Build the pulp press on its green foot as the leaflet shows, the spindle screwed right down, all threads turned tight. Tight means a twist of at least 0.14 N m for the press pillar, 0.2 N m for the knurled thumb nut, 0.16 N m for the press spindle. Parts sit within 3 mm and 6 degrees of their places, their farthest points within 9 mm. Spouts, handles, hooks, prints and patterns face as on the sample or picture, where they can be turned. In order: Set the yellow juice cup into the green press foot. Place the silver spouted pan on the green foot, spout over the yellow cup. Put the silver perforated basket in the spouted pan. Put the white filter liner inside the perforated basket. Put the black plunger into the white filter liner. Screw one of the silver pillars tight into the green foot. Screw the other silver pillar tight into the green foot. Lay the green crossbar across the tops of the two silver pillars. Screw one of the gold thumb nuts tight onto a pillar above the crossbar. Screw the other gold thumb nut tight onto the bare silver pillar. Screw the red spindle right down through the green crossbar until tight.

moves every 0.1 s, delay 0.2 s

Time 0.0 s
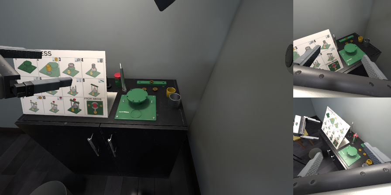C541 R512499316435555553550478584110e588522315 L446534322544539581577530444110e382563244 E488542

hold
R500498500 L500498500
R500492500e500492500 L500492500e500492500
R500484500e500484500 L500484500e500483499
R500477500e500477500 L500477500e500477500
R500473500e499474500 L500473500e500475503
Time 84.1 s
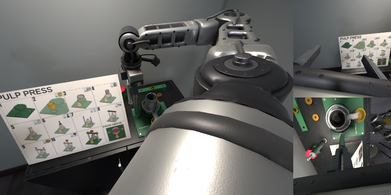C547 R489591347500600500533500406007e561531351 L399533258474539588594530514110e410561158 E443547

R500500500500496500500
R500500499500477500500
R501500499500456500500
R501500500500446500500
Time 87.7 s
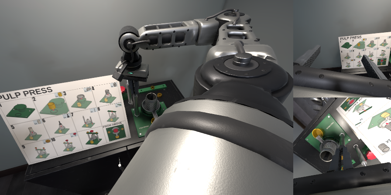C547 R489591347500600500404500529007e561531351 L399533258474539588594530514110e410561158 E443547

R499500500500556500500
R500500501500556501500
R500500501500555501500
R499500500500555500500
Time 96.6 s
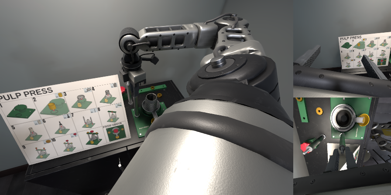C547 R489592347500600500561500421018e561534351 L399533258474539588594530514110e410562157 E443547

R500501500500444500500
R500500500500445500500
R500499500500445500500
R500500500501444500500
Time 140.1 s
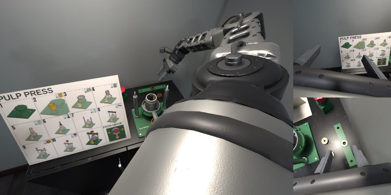C547 R519615402445583491486501599053e569531346 L399534258474539588594530514110e411562157 E443547

R496520503500492505500
R498515502500495502500
R499508502500497501500
hold
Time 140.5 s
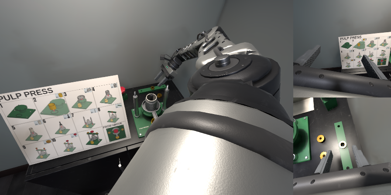C547 R518624403440578483473500596053e554542352 L399534258474539588594530514110e411562157 E443547

hold
hold
R494508498500501499500
R487516496
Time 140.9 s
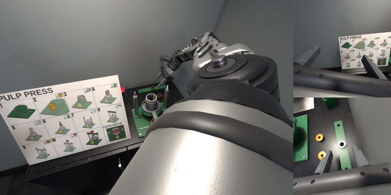C547 R517626404439577481471500596053e550546353 L399534258474539588594530514110e411562157 E443547

R484520495
R487518496
R489514496
R492510498
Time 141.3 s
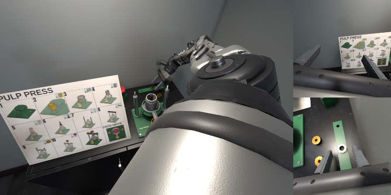C547 R512633402440578482471500596053e548549353 L399534258474539588594530514110e411562157 E443547

R496506499
hold
hold
hold
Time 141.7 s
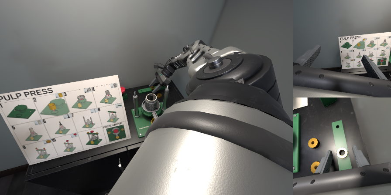C547 R510637401440578482471500596053e545552352 L399534258474539588594530514110e411562157 E443547

R500500501500500500469
hold
R500500500
hold
hold
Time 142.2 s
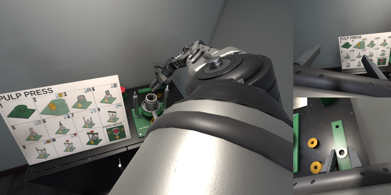C547 R510637401440578482471500596030e545552352 L399534258474539588594530514110e411562157 E443547

hold
R500490500
R500480498
R500472490
R498468481
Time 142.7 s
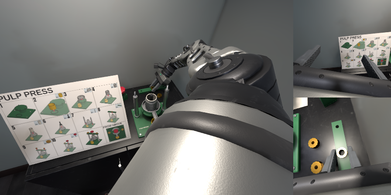C547 R510635401440578482471500596030e546550353 L399534258474539588594530514110e411562157 E443547

R498464473
R497463467
R496463464
R496463463e539484474
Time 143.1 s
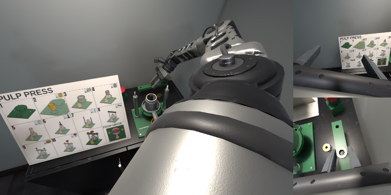C547 R509623394440578483472500596030e562536350 L399534258474539588594530514110e411562157 E443547

R496463463e536488472
R496463462
R496464462
R497465463
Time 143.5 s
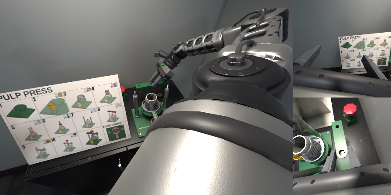C547 R508606379440578483472500596030e579527339 L399533258474539588594530514110e410562157 E443547

R497467466
R497470468
R497474471
R498478475
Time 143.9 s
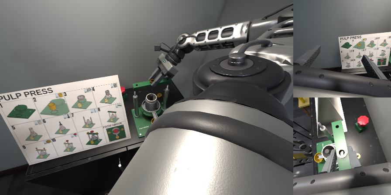C547 R507592364440578483472500596030e588522328 L399534258474539588594530514110e411562157 E443547

R499488482
R499499488
R499506494
R499508498
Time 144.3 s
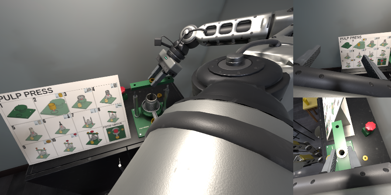C547 R506583354440578482472500596030e593518321 L399534258474539588594530514110e411562157 E443547

R500506500
hold
hold
R500500500
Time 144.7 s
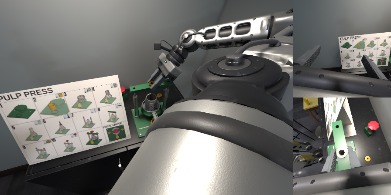C547 R505586352440578482471500596030e592518321 L399534258474539588594530514110e411562157 E443547

hold
R500501501
R500503501
R500505501
R500505500
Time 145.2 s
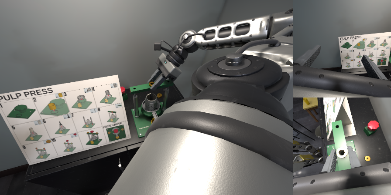C547 R506586352440578482471500596030e592518321 L399534258474539588594530514110e411562157 E443547

R501505500
R501505500
R500505500
R499505500
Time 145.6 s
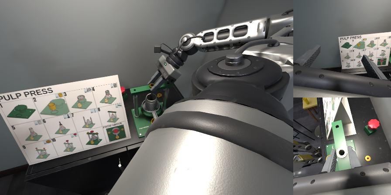C547 R506589352440578482471500596030e592518322 L399534258474539588594530514110e411562157 E443547

R500505500
R501505500
R501505500e502504499
R500505500
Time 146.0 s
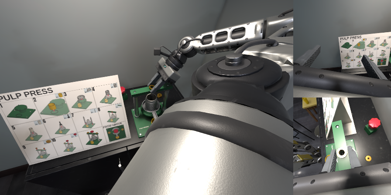C547 R506591352440578482471500596030e591518323 L399534258474539588594530514110e411562157 E443547

R500505500
R500505500
R500505500
hold
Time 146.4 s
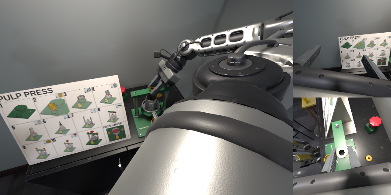C547 R506594352440578482472500596030e591520323 L399534258474539588594530514110e411562157 E443547

hold
hold
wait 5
R500500500500500500514
hold
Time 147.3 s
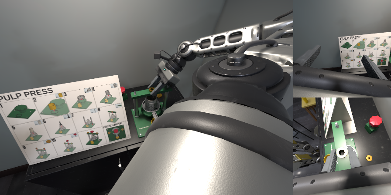C547 R506595352440578482471500596030e591520324 L399534258474539588594530514110e411562157 E443547

hold
hold
R502495500
R507485502
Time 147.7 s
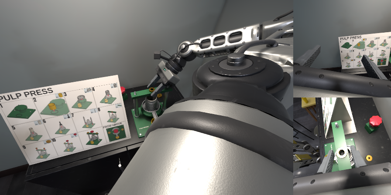C547 R506595352440578482471500596044e591520324 L399534258474539588594530514110e411562157 E443547

R512478510501500497500
R514478525503500492500
R513485537504498488510
R510495543505495485500
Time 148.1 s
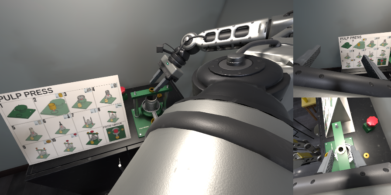C547 R508589354441579482472500596044e592519321 L399534258474539588594530514110e410562157 E443547

R509506544505493484500
R510518541506493484500
R513528536507493484500
R514535530508492484500
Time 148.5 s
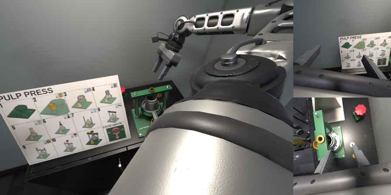C547 R514587373462591485464500593054e586518331 L399534258474539588594530514110e411562157 E443547

R514539524508492484500
R512543518508492484500
R509544512508493486500
R506542505507495489500
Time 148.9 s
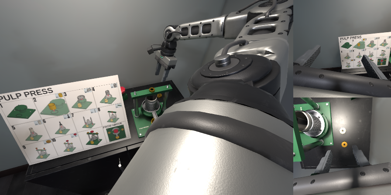C547 R520602385486599493454500589054e577523341 L399534258474539588594530514110e411562157 E443547

R503538500505497493500
R501533498
R499526498
R499520498500500500500
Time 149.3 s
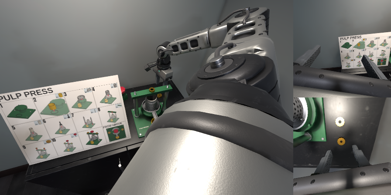C547 R522620387500600500448500585054e570528346 L399534258474539588594530514110e411562157 E443547

R500513498
R500506499
hold
hold
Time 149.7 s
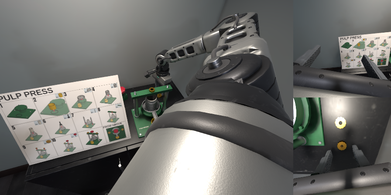C547 R522627386500600500448500585054e567532348 L399534258474539588594530514110e411562157 E443547

R500508500
R500517500499499500500
R499520499
R499517500
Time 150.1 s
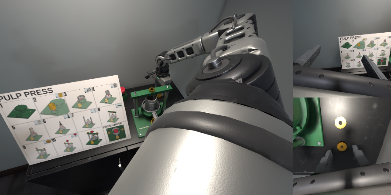C547 R522630387500600500448500585054e566532348 L399534258474539588594530514110e411562157 E443547

R500514500
R501510500
R500505500
R500502500
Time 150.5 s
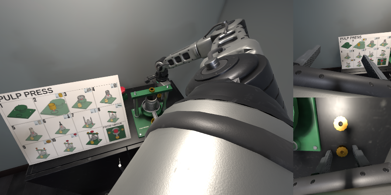C547 R521636387500600499447501585054e563536349 L399534258474539588594530514110e411562157 E443547

hold
hold
R500500500500500500468
hold
hold
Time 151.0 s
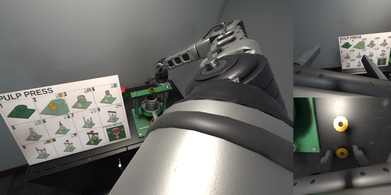C547 R521638386500600500447500585054e563537349 L399534258474539588594530514110e411562157 E443547

hold
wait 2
R500489500
R500477499500499500500
R500464498500494500500
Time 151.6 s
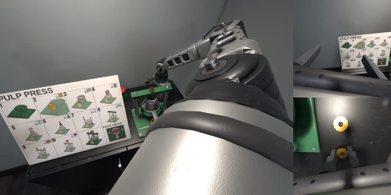C547 R521638386500600500447500585029e563537349 L399534258474539588594530514110e411562157 E443547

R500456496500488500500
R501450494500485500500
R501448493500484500500e520483487
R501447493500484500500e520487485
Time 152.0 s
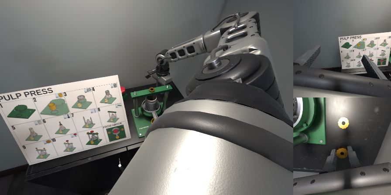C547 R522624385500600500440500580029e568530347 L399534258474539588594530514110e411562157 E443547

R501447492500484500500
R501448491500484500500
R501449489499484500500
R502451483499484500500
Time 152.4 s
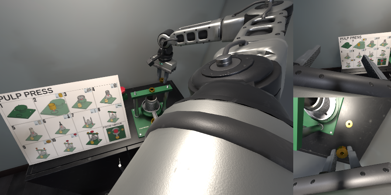C547 R522601382500600501423499563029e577523341 L399534258474539588594530514110e411562157 E443547

R503457476500484500500
R505473467500485500500
R506491461500486500500
R505505463500488500500
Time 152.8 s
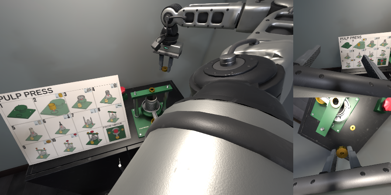C547 R523580375500600501410499543029e583519334 L399534258474539588594530514110e411562157 E443547

R504512470499490500500e510497486
R502516481499494500500
R500518491500497500500
R500516497
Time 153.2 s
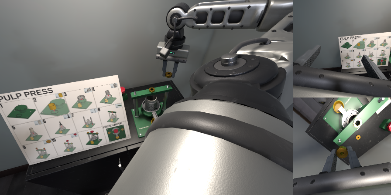C547 R525580360500600501403500526029e589516327 L399534258474539588594530514110e411562157 E443547

R500511499
R500506500
hold
hold
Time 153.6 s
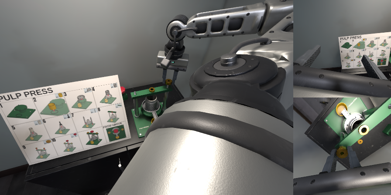C547 R525586358500600501403500523029e589515326 L399534258474539588594530514110e411562157 E443547

hold
R500500501499500500500
R500501501
R500502501
R500503501
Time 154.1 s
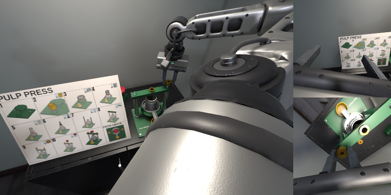C547 R525587358500600500403500523029e588516327 L399534258474539588594530514110e410562157 E443547

R500504500
R500505500
R500505500
R500504500
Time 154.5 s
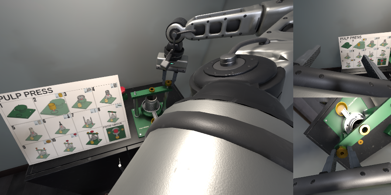C547 R525589358500600500403500523029e588516327 L399534258474539588594530514110e411562157 E443547

R500504500
R500504500
R500504500
hold
